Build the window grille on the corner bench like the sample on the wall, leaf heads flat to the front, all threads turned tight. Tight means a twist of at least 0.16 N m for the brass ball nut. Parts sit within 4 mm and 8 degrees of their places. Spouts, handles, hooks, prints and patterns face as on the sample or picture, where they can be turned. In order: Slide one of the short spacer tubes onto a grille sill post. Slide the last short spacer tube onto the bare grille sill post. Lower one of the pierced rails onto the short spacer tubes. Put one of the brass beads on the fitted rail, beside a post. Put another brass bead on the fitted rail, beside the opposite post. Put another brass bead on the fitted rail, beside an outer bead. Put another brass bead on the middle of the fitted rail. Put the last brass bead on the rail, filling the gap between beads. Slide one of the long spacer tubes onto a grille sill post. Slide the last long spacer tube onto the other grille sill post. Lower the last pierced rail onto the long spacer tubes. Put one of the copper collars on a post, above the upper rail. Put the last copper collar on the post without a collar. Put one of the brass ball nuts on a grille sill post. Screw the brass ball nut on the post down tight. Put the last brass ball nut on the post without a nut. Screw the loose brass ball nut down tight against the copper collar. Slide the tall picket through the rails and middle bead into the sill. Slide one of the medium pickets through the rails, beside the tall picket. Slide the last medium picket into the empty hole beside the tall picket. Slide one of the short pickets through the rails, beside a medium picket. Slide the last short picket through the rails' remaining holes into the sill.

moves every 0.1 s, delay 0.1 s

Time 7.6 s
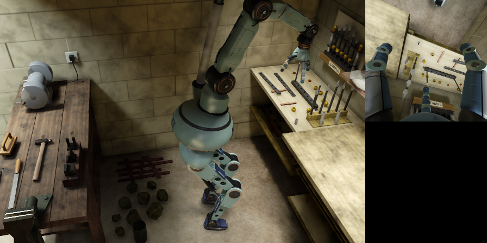C538 R653732655500600501495499600142t500418647i571541647m429541647e581632624

hold
B501501500
B503505502
B507510504
B511515505
B514519507
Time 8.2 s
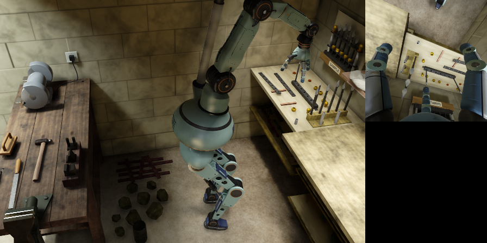C538 R655732658500600501494499600142t500418647i571541647m429541647e583632628

B517523508
B519527510
B521530511
B523533512
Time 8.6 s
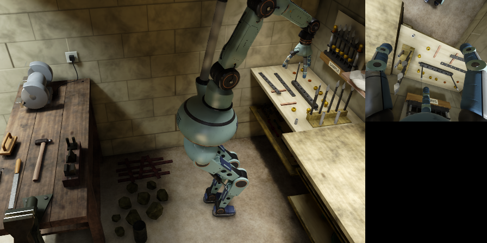C538 R660732672500600501491499600142t500418647i571541647m429541647e590632641

B525535512
B526537513
B527537514
B527537514
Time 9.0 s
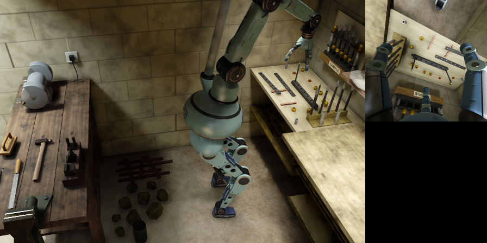C538 R668732692500600501488499599142t500418647i571541647m429541647e599632658

B527538513
B525536513
B524535513
B523532512
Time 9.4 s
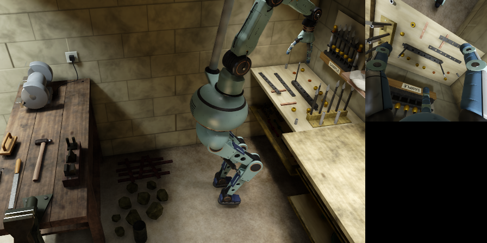C538 R676732714500600501484499599142t500418647i571541647m429541647e608632677

B521530510
B519526509
B516522508
B513518507
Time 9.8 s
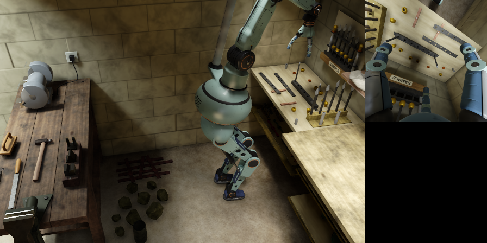C538 R681732731500600501481499598142t500418647i571541647m429541647e614632690

B510514505
B506509503
hold
hold
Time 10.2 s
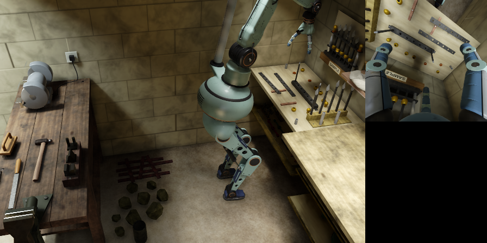C538 R683732738499600501479499598142t500418647i571541647m429541647e616632696

hold
hold
hold
hold
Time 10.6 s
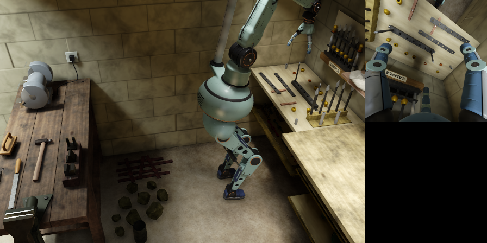C538 R682732737500600501479499598142t500418647i571541647m429541647e615632695

hold
R498500494500501500500t500509500i492495500m508495500
R496502487500503500500t500512500i490494500m510494500
R493508476500505500500t500511500i490495500m510495500
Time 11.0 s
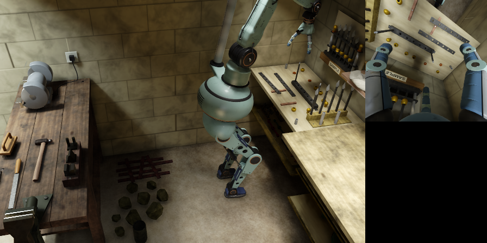C538 R682732736500600501480499598137t500423647i566538647m434538647e614632694

R491514465500507501500t500508499i491495499m509495499
R489518458500508501500t500506500i491495500m509495500
R487522454500509501500t500505500i491494500m509494500
R486523454499509501500t500506500i490494500m510494500
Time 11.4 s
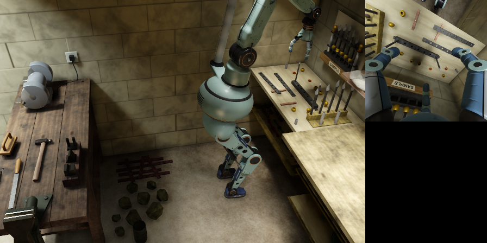C538 R678739720499600502491498600112t500434647i554531647m446531647e610630689

R487523454499509501500t500507500i490494500m510494500
R487524455499509501500t500508500i490495500m510495500
R487525455499510500500t500508500i490494500m510494500
R487525454499510500500t500508500i490494500m510494500
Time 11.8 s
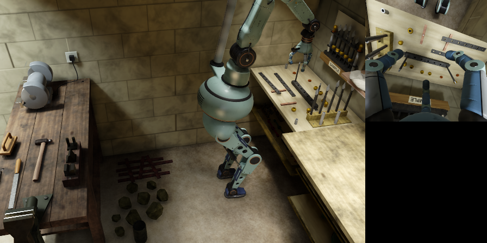C538 R672750700498600501505499600088t500443647i543525647m457525647e610629686

R488524455499510501500t500508500i490494500m510494500
R489523458499510501500t500508500i489494500m511494500
R490521462499511501500t500511500i489494500m511494500
R489523460499511501500t500512500i489494500m511494500
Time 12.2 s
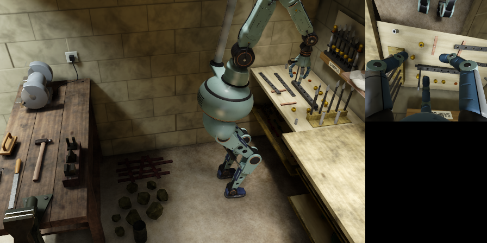C538 R667760681497600502521499598063t500453647i531518647m469518647e614631683

R490526457499512500500t500512500i495497500m505497500
R493529457499512500500t500512500i495497500m505497500
R498531458499512501500t500513500
R504535462499512502500t500504499i493496498m507496498
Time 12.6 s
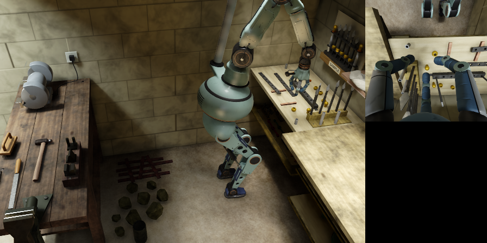C538 R664772662496600502538499592041t500468647i523513647m477513647e625636675

R509536468498512503500t500513495i481489491m519489491
R510534477498510503500t500505499i495497498m505497498
R510529484498508502500t500512496i489494494m511494494
R507521491499505501500t500497503i511506505m489506505
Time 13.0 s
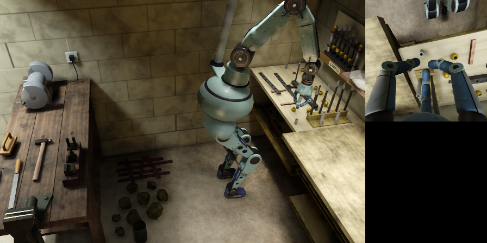C538 R667788649492600501554503584015t500480644i511506643m489506643e640647667

R503513496i510506504
R501506499t500494503
R500502500499500500500
Rm499501500
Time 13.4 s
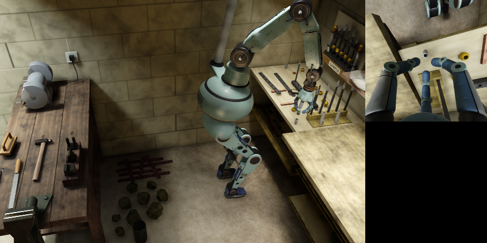C538 R668792648492600501555504583031t500476647i520512646m480511647e643649665

hold
hold
R500505500
R499511500
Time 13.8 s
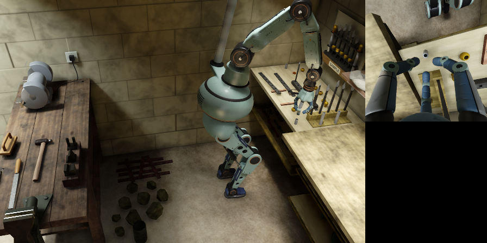C538 R668792648491600501555504583032t500476647i521512646m480512647e644650665

R498520500
R498527499
R498528499
R498523500
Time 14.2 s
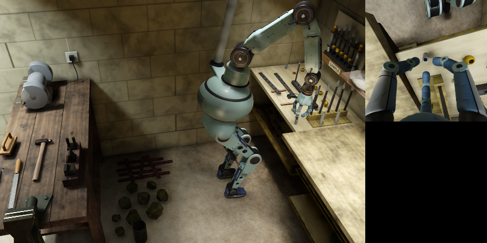C538 R668801648491600501555504583032t500476647i521512646m480512647e650657662

R499516500
R499510500
hold
R500501500
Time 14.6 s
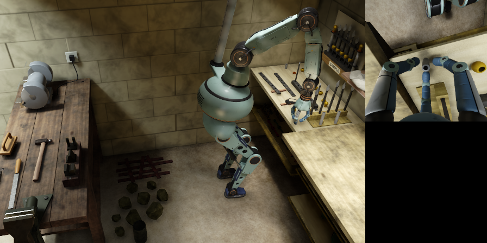C538 R667807648491600500555504583032t500476647i521512646m480512647e653661661

hold
hold
Rt500505500i496498500m504497500
hold
Rt500505500i496497500m504497500
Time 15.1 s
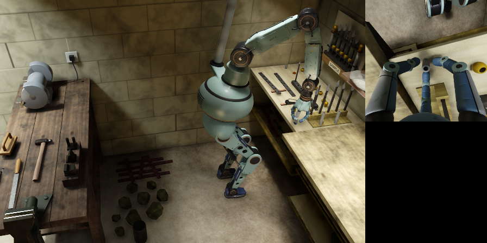C538 R667808648491600500555504583026t500480647i519511647m482510647e653661661

Rt500505500i496497500m505498500
Rt500505500i496497500m505498500
Rt500505500i496498500m505498500
Rt500505500i496498500m505497500
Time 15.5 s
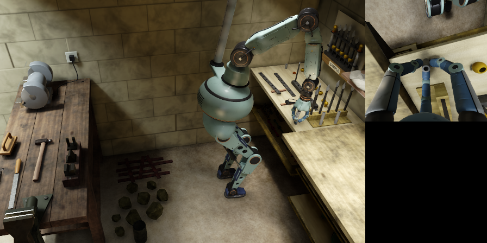C538 R667808648491600500555504583015t500485647i514508647m487508647e653661661

Rt500501500i495498500m501499500
Rt500503498i496498498m504497497
Rt500506496i492496495m508495495
R500499500t500508496i491495494m511494494
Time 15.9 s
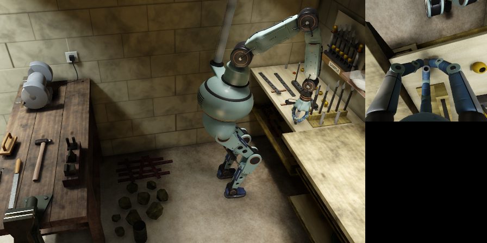C538 R667808648491600500555504583013t500486647i513507647m487507647e653661661

R500494500t500506497i493496496m508496496
R500487502
R499478509500502499500i494497497
R499470518499505498500m508495496
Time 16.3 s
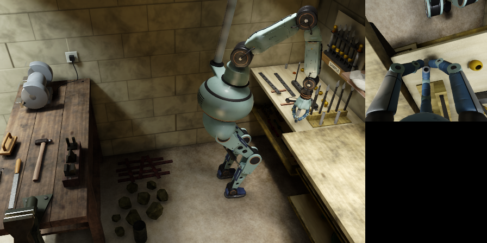C538 R667802649492600500556504583012t500487646i512507646m488507647e650656663

R499464527499507498500
R500461533499508498500t500506497i493496496m509495495
R504459535499509498500t500507496i492495495m511494494
R509459535500509499500t500508496i490494495m512493493
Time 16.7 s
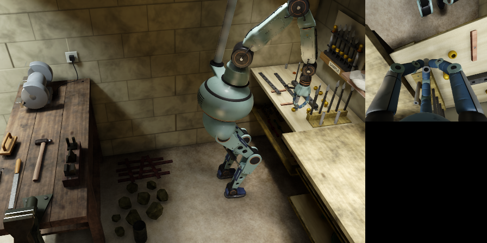C538 R667785663496600499565504575012t500487646i513507646m488507647e637643675

R518461531501510500500
R527463527501510500500i490495495
R532464524501510500500
R534464521501509501500
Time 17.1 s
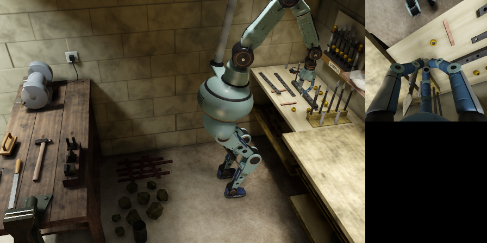C538 R677769675496600500576503565012t500487646i512507646m488507646e628637681

R536465521502509501500
R538469521502510500500
R541478522501510500500
R541489522501509500500
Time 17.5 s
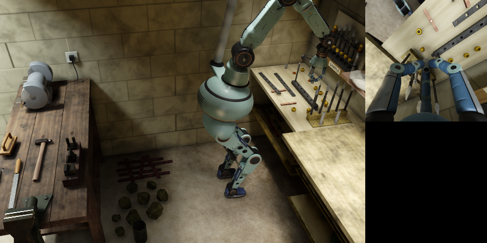C538 R694756685495600503584503554012t500487646i512507646m488507646e629638684

R536502519501508500500
R528510515501507500500
R516512508
R508511504500502499500
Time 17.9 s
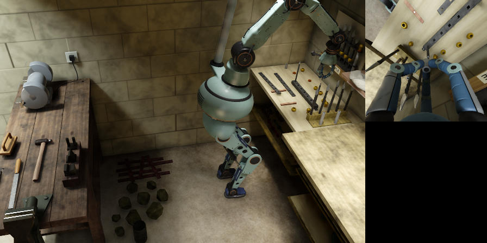C538 R706758691494600504589503545012t500487646i512507646m488507646e639644686

hold
hold
hold
hold
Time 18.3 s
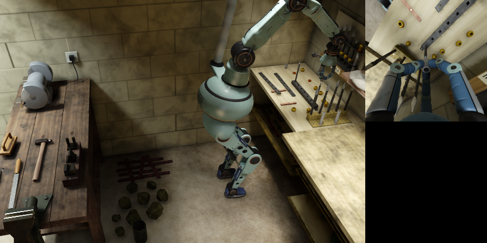C538 R706760692495600504589503545012t500487646i512507646m488507646e640645686

R499504499500500499500
R499508499500500498500
R499510499499500498500
R499510499
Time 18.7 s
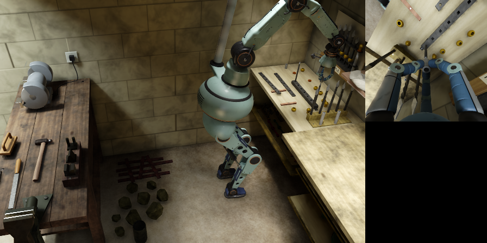C538 R706763691497600503590501544012t500487646i512507646m488507646e640645686

R499509500500500499500
R500507500
R500504500
hold
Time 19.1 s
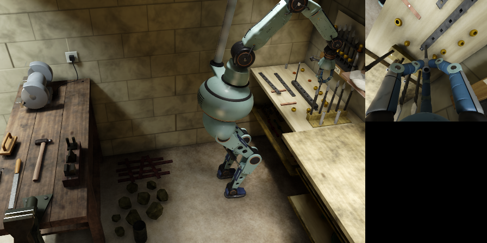C538 R706766691498600503590500544012t500487646i512507646m488507646e641646686

hold
hold
R500506500
R500512500
R500515500498500500500
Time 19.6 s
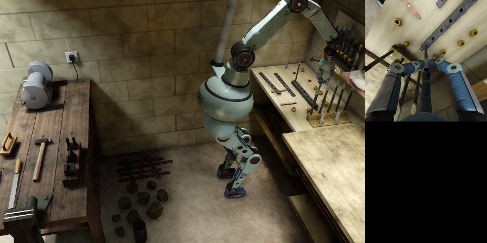C538 R706767691498600503590500544012t500487646i512507646m488507646e642647686

R500516501496500500500
R500516501492500500500
R500515502488500500500
R500514503486500500500
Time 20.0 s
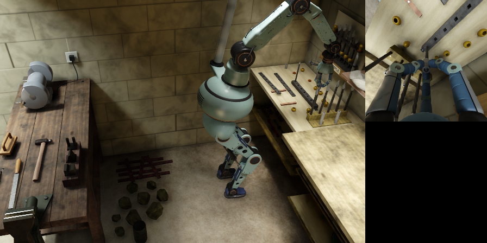C538 R706774691498600494590504544012t500487646i512507646m488507646e646651689

R500515503485499501500
R500515502484499501500t500507497i490497495
R500516502484500500500
R500516502484500500500t500506497i493498497m510494494
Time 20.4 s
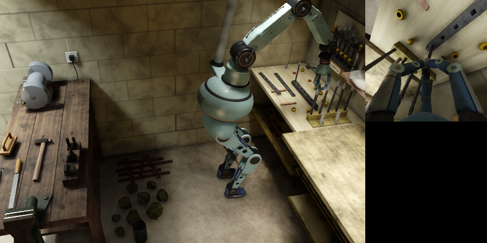C538 R706781692497596472589515543012t500486646i512506645m488507647e651657697

R500515501485500500500t500505498i495499499m509495495
R500514501487500500500m510495495
R500514501490500500500t499506497m511495494
R500520500493500500500i494497498
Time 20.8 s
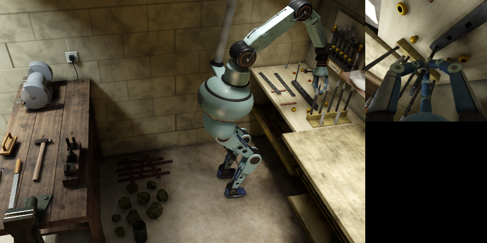C538 R706787692497588453589524539013t500486647i512507645m487507647e656666704

R500526499t499506497i494497498m511495494
R500528499
R500525499499500500500t499507497i492496496m512494493
R500519499t499508497i490496496m513494493
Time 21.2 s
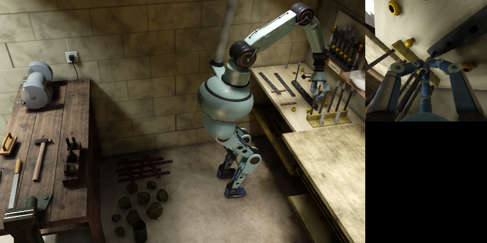C538 R706797692496586450589526537014t500486646i513507646m487507647e660674706

R500513499t499508496m514493492
R500507499t499508496i490495496
Rt499508496
Rt499508496
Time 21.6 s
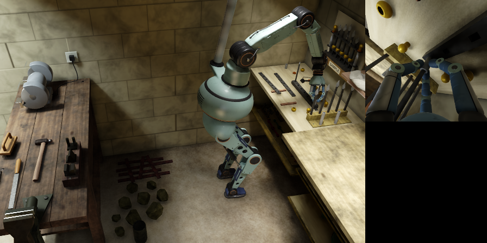C538 R706802692496586449589526537013t500486646i513507646m487507647e662676706

hold
Rt499506497i493496497m511495494
Rt500502499i497499499m504498498
Rt500499500i501501500m499501500
Rt500497500i503502500m497502500
Rt500495500i505503500m496502500
Rt500489500i510506501m491505500
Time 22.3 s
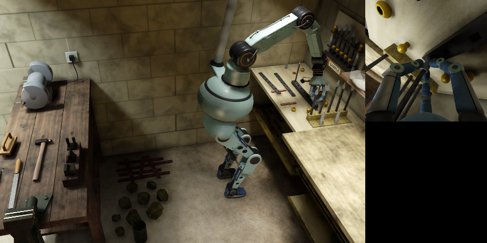C538 R706802692496586449589526537018t500484647i515508645m485508647e662677706

Rt500491500m493504500
Ri504503501
hold
hold
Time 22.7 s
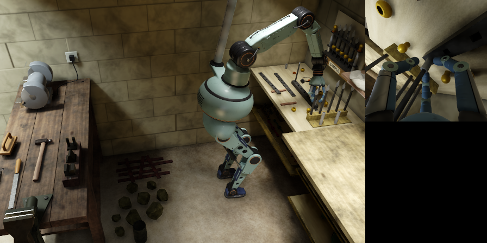C538 R706802692496586449589526537036t500474647i523513647m478512647e662677706

R500499501
R500494504
R501487508
R501479512
R501475516500499500500
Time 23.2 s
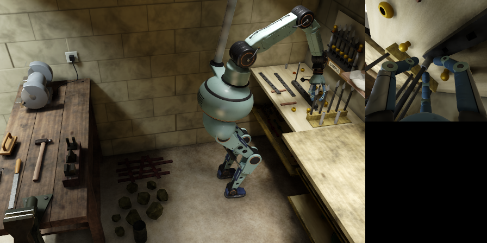C538 R706798694496586449589526537036t500474647i522513647m477512647e659673707

R501478522502497501500
R501483528504494504500
R501486539506490506500
R501487548507487507500
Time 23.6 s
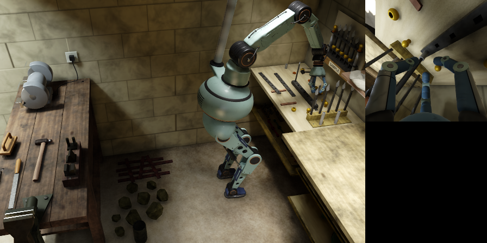C538 R706789705497588452585527544036t500474647i522513647m477512647e655669711

R501489552508485508500
R501491552509485508500
R501494552510484507500
R500496552509484506500
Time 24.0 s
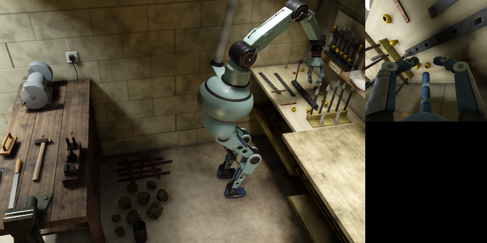C538 R706785728496593463570529565036t500474647i522513647m477512647e653670718

R500499553509484506500
R499501552509484505500
R498500551509483505500
R497500551509483504500
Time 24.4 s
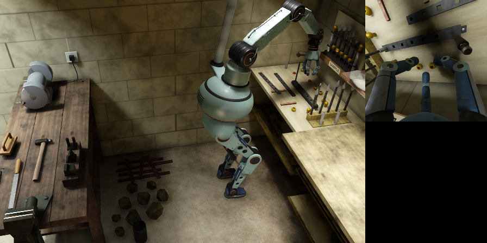C538 R706784751496597474549524584036t500474647i522513647m477512647e651674725

R495500551510483503500
R493501551510483503500
R490503550509483502500
R487507551509483502500
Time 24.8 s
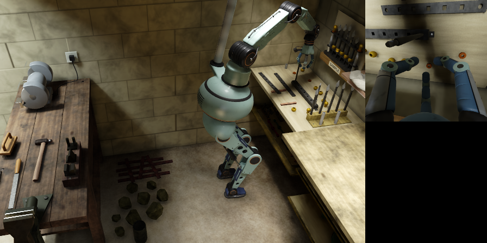C538 R703785773496599486525514596036t500474647i522513647m477512647e649679733

R485509551510484501500
R483512551510483500500
R483514549509484499500
R484516548508485499500
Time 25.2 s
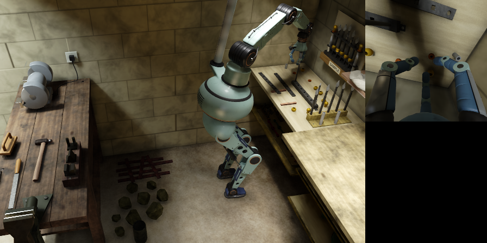C538 R696789796497600499499501600036t500474647i522513647m477512647e646686741

R485516541507487499500
R488515532506489499500
R493512520505493500500
R496509511503497500500
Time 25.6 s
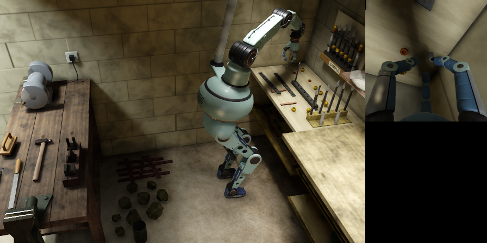C538 R690795812498600508481492598036t500474647i522513647m477512647e644694747

R499505504
hold
R500500500
hold
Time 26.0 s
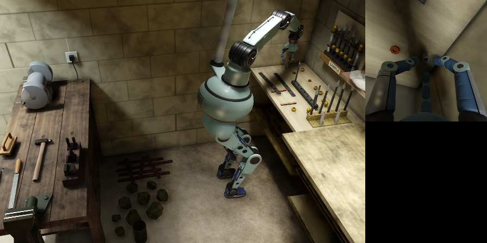C538 R690797814498600509480490598036t500474647i522513647m477512647e644695747

R500501500t500501500i499499500m502499500
R500506500t500504499i495497498m506497498
R500511500t500501500i500499500m501500500
R500518500t500501500i500499500
R500521501
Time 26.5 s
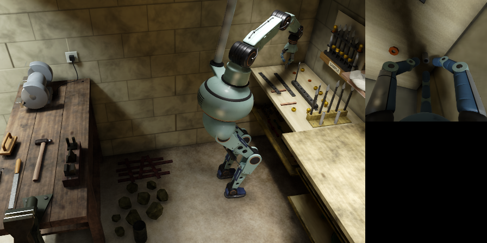C538 R690801814498600509480490598031t500476646i520512646m480511646e644698748

R500517501
R500511501i500501500
hold
R500502500
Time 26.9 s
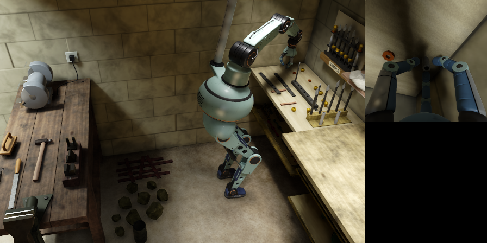C538 R690807814498600509480491598032t500476646i521512646m479512647e644702749

R500500500
hold
Rt500505500i496498500m505497500
hold
Rt500505500i496498500
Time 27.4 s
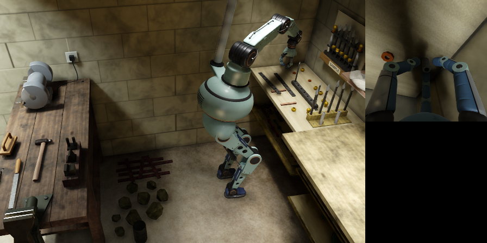C538 R690807814498600509480490598026t500480646i519511646m482510647e644702749

Rt500505500i496497500m505497499
Rt500505500i496497500m505497499
Rt500505500i496497500m505497500
Rt500505500i496498500m504498500
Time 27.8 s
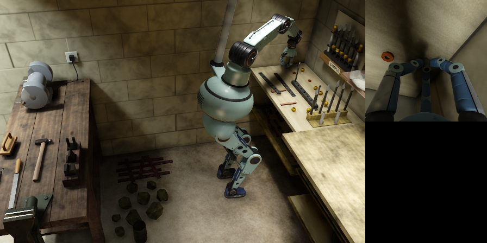C538 R690807814498600509480490598015t500485647i514508647m487507647e644702749

Rt500499500i496498500m500501500
Rt500502499i497498498m503498498
Rt500506497i493496496m508495496
Rt500508496i491495494m510494494
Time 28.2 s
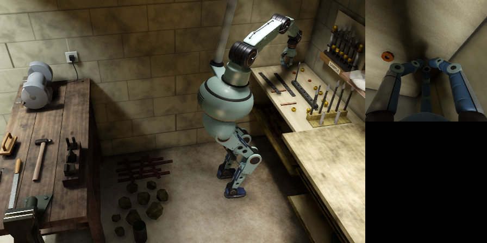C538 R690807814498600509480490598013t500486647i513507646m488507646e644702749

Rt500506497i493496496m508496496
R500499500
R500494500
R500487499m507496496
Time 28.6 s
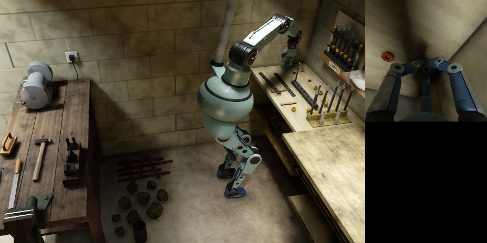C538 R690806814498600509480490598012t500486646i513507646m488507646e644702749

R500477493499503500500
R500469486499507500500t500506497m507495496
R500462479499511500500t500507497i492495496m508495496
R500459474499514501500i491495495m509494495
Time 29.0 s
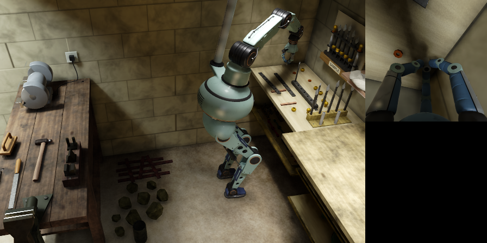C538 R690794809499600509490491599012t500487646i513507646m488507646e643688745

R501457471499515501500t500508496i490494495
R501458469499515501500
R501460467499515500500
R500462466499514500500
